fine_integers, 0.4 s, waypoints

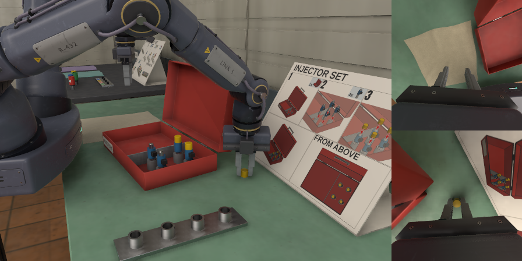R 606 -133 17, 5 17 -98, 96 -28 0, 18. L 311 310 182, -1 0 -100, -9 -100 0, 40. Base. Camera 364 -840 382, 15 93 -33, 99 -17 -1
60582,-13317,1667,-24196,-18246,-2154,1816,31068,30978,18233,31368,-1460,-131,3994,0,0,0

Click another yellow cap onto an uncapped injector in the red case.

58216,-13225,9818,-24200,-18239,-2164,934,31079,30978,18229,31373,-1461,-131,3995,-12,-9,-1
